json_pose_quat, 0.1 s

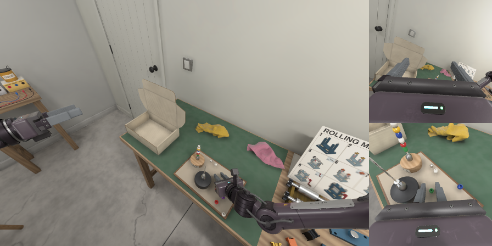R 461 -180 875, 78 17 -60, 22 -98 0, 24. L 490 328 1270, 69 -72 -7, -65 -66 37, 110. Base. Camera 137 -1 1539, 73 -2 -68, -3 -100 0
{"right": {"position": [0.461, -0.180, 0.875], "rotation": [0.050, -0.888, -0.096, -0.447], "gripper": 0.024}, "left": {"position": [0.490, 0.328, 1.270], "rotation": [0.382, 0.715, -0.154, 0.565], "gripper": 0.110}, "base": [0.000, 0.000, 0.000]}

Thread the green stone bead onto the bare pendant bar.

{"right": {"position": [0.461, -0.181, 0.869]}, "left": {"rotation": [0.381, 0.715, -0.154, 0.565]}}
